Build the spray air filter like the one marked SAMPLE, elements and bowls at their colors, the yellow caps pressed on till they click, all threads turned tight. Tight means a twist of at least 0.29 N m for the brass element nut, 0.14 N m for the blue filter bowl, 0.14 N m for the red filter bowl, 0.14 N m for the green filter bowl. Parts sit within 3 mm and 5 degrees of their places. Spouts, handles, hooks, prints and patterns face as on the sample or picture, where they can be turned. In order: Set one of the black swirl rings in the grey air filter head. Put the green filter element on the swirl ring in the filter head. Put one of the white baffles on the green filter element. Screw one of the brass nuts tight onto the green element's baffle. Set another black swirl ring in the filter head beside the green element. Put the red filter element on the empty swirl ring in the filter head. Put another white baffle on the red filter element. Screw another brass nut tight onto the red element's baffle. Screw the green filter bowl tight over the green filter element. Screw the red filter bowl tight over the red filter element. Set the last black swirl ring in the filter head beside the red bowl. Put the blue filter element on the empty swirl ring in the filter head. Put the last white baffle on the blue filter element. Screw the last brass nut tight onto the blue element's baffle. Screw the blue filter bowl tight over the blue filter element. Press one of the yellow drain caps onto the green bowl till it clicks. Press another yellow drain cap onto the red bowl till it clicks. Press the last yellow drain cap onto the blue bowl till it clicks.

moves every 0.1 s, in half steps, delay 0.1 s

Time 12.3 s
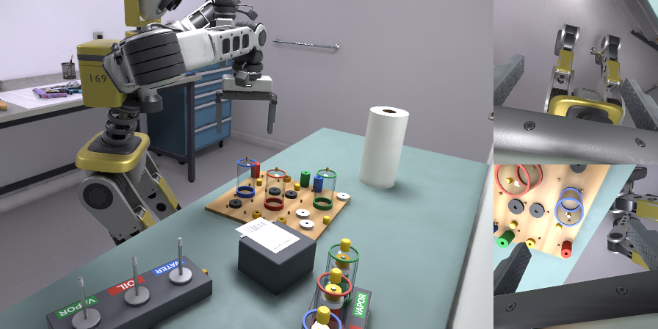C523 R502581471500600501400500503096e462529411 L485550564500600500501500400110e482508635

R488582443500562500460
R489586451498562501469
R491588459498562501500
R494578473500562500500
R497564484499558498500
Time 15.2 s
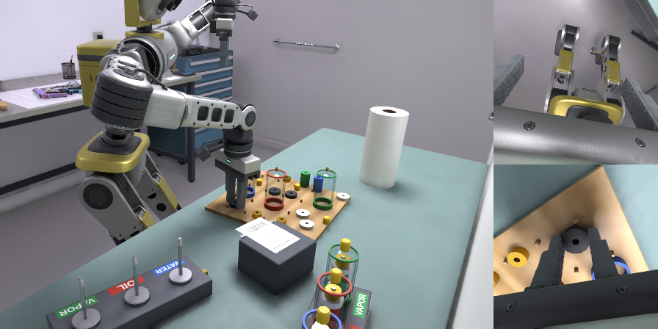C523 R499614458500600500434500575028e451542407 L485550564500600500501500400110e482508635

R480446462500492500500
R466450431500488500500
R458458413500488500500
R455468409498488501500e397544507
R454474407499486503500e404548513
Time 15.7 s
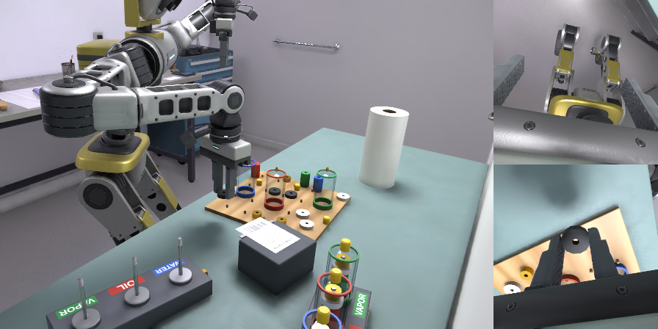C523 R490601440501600500427500569028e426549405 L485550564500600500501500400110e482508635

R454478407499486503500
R452480406498488501500
R452480406498488501500e431506521
R454480405500488500500e441480518
R454478405499488503500e450470515
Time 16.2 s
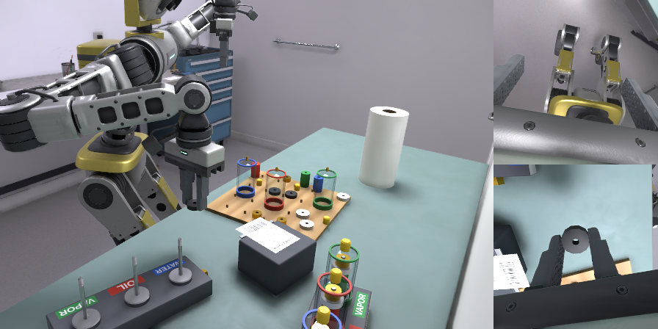C523 R477595414501600501419500559028e406553411 L485550564500600500501500400110e482508635

R454478405498488501500e459468515
R456478407498488501500e466470513
R456478407498486501500e480470508
R454478407500486500500e485472507
R454480405500488500500e492480502
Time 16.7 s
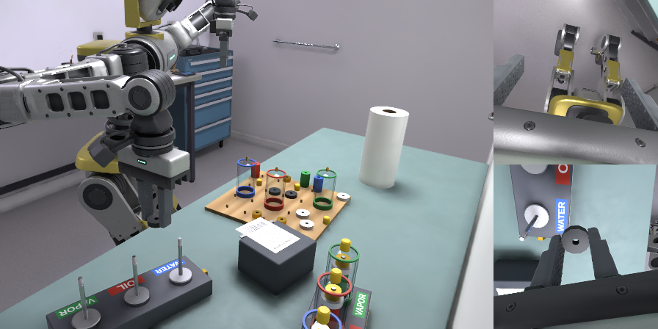C523 R464589388500600501413500549028e398545414 L485550564500600500501500400110e482508635

R454480405498488501500e502492499
R454482407498486501500e509498495
R455488409498486501500
R460498420498488501500
R470504436498488501500
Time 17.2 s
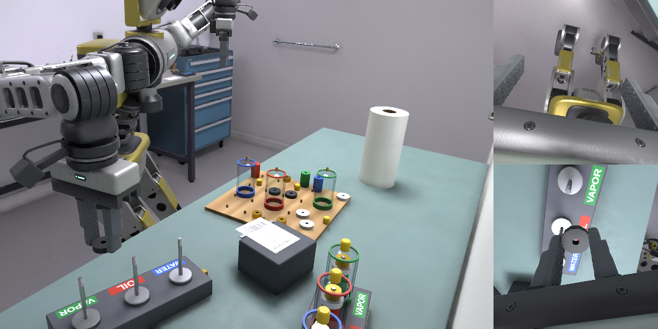C523 R451585364500600501408500538028e400543413 L485550564500600500501500400110e482508635

R483510459498490501500
R492514482498494501500
R498512494
R499508498
hold
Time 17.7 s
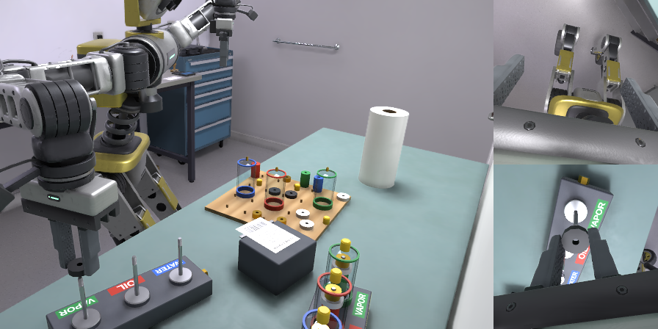C523 R449588358500600500406500534028e402542412 L485550564500600500501500400110e482508635

hold
hold
R499506498
R499510496
hold
R500502500
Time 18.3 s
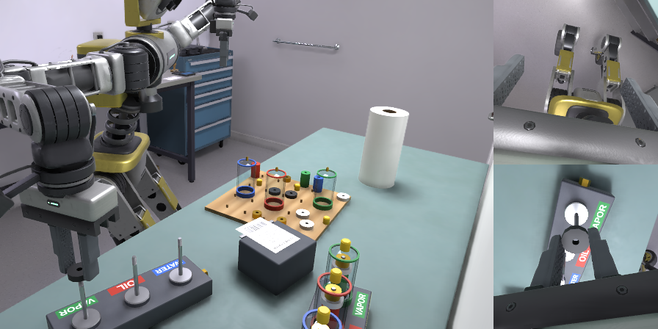C523 R449589357500600500406500534028e402542412 L485550564500600500501500400110e482508635

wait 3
R500502500
R500506500
R500510500
R500510500
R500510500
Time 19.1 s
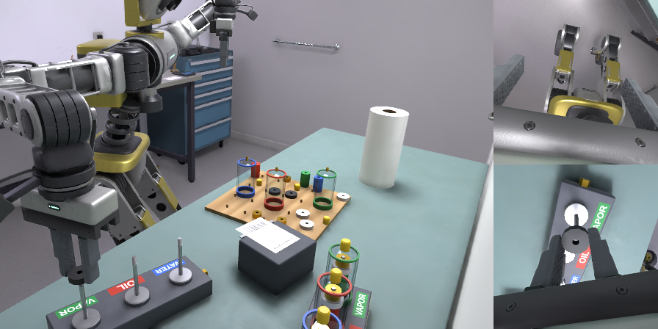C523 R449591357500600500406500534028e402543412 L485550564500600500501500400110e482508635

hold
hold
hold
R500526500e502512499
R500554500e500518500
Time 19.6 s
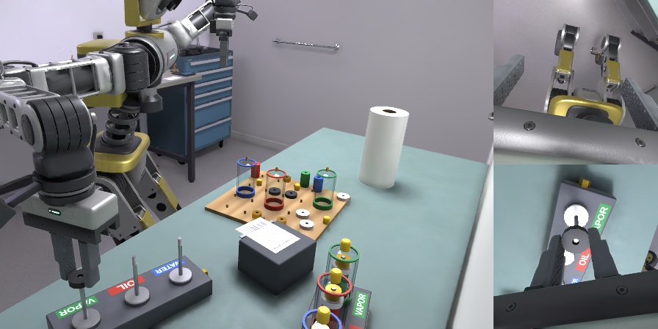C523 R449593358500600500406500534028e402544412 L485550564500600500501500400110e482508635

R500566500e500516500
R500562500e502514499
R500546500
R500526500
R501510502
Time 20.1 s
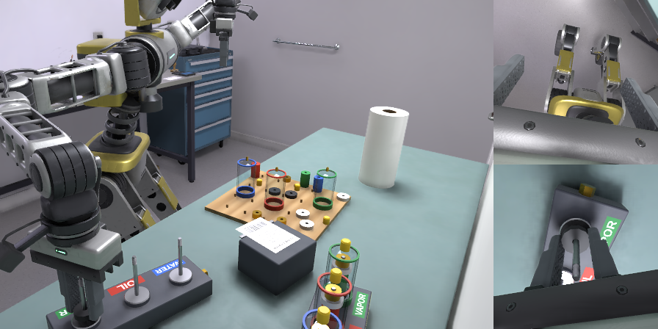C523 R449608357500600500406500534028e402547412 L485550564500600500501500400110e482507635

hold
hold
hold
R500500500502500499510
hold
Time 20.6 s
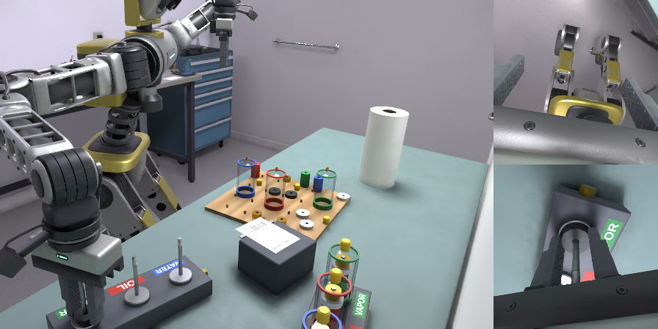C523 R449608358500600500406500534039e402547412 L485550564500600500501500400110e482507635

R502500499500500500500
hold
R500486500
R500462500
R505436511500498500500
